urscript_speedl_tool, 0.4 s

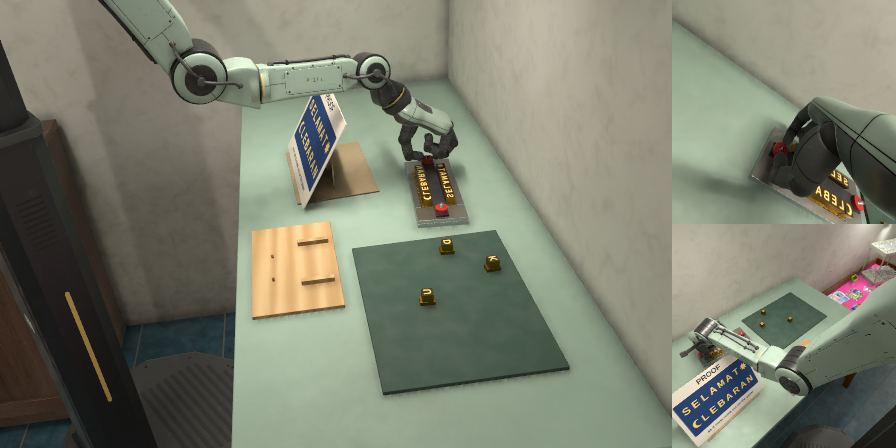R 150 727 1287, 0 100 0, 100 0 3, 9, tips 25 35 129, 24 73 130, 8 54 76, -13 51 68. Base. Camera 757, -5 56 83, 100 8 0

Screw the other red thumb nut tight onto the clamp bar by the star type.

speedl(in_tool([0.033, 0.001, -0.002, 0.00, 0.00, 0.00]), a=5)
rq_move(237)
set_thumb([-0.002, -0.002, 0.002])
set_index([0.000, 0.000, 0.000])
set_middle([0.000, 0.000, 0.000])
set_ring([0.000, 0.000, 0.000])
set_base([0.000, 0.000, -0.003])
